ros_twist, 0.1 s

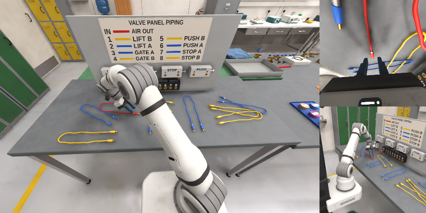R 524 290 47, -8 -52 -85, 99 -15 0, 28. Base. Head -3 46. Camera 4 145 597, 70 -4 -72, -6 -100 0

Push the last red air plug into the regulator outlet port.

twist: {linear: {x: -0.009, y: -0.020, z: -0.080}, angular: {x: 0.00, y: -0.04, z: 0.05}}
gripper: {position: 0.028}
cmd_vel: {linear: {x: 0.000, y: 0.000}, angular: {z: 0.00}}
head: {pan: 0.00, tilt: 0.00}
